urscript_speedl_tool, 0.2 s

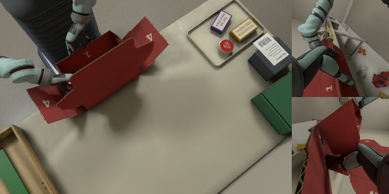R -241 921 284, 41 71 -57, 81 0 59, 0, tips 11 35 103, 14 44 105, 5 38 53. L -239 914 460, 24 91 -33, 70 7 71, 61, tips 13 11 103, 14 -89 104, 5 -37 62. Base. Camera 966, 1 96 29, 100 -1 0

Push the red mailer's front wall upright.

speedl(in_tool([0.000, 0.000, 0.000, 0.00, 0.00, 0.00]), a=5) # right
rq_move(255) # right
set_thumb([0.000, 0.000, 0.000]) # right
set_index([0.000, 0.000, 0.000]) # right
set_middle([0.000, 0.000, 0.000]) # right
speedl(in_tool([-0.094, -0.021, 0.001, -0.07, 0.30, 0.01]), a=5) # left
rq_move(62) # left
set_thumb([0.000, 0.000, 0.000]) # left
set_index([0.000, 0.000, 0.000]) # left
set_middle([0.000, 0.000, 0.000]) # left
set_base([0.000, 0.000, 0.00])
